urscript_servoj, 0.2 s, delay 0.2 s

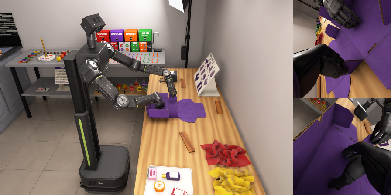R joints 43 22 -62 70 74 -52 -47, 526 -32 14, 1 2 -100, 24 97 2, 77, tips 13 -4 104, 18 86 105, 3 85 105, -11 85 102, -23 85 87. L joints 49 18 -43 49 76 -58 -91, 646 129 57, 36 1 -93, -2 100 0, 0, tips 13 -34 104, 17 -45 105, 3 -45 105, -11 -43 103, -24 -42 92. Torso joints 856. Base. Camera 567 -1558 1037, -7 86 -51, 100 7 -3
servoj([0.7541, 0.3839, -1.0736, 1.2302, 1.2995, -0.9134, -0.8199]) # right
rq_move(13) # right
set_thumb([0.013, -0.004, 0.104]) # right
set_index([0.018, 0.086, 0.105]) # right
set_middle([0.003, 0.085, 0.105]) # right
set_ring([-0.011, 0.085, 0.102]) # right
set_little([-0.023, 0.085, 0.087]) # right
servoj([0.8566, 0.3158, -0.7442, 0.8525, 1.3348, -1.0187, -1.5904]) # left
rq_move(255) # left
set_thumb([0.013, -0.034, 0.104]) # left
set_index([0.017, -0.045, 0.105]) # left
set_middle([0.003, -0.045, 0.105]) # left
set_ring([-0.011, -0.043, 0.103]) # left
set_little([-0.024, -0.042, 0.092]) # left
set_torso([0.856])
set_base([0.000, 0.000, 0.0000])

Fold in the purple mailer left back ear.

servoj([0.7480, 0.3668, -1.0804, 1.1856, 1.2981, -0.9073, -0.8393]) # right
rq_move(59) # right
set_thumb([0.016, -0.004, 0.104]) # right
set_middle([0.003, 0.078, 0.107]) # right
set_ring([-0.011, 0.086, 0.102]) # right
set_little([-0.023, 0.084, 0.088]) # right
servoj([0.6671, 0.4609, -0.7423, 1.2685, 1.2226, -0.8601, -1.4939]) # left
set_thumb([0.015, -0.053, 0.096]) # left
set_index([0.017, -0.036, 0.101]) # left
set_middle([0.004, -0.039, 0.103]) # left
set_ring([-0.010, -0.038, 0.101]) # left
set_little([-0.023, -0.042, 0.092]) # left
set_base([0.000, 0.000, -0.0001])
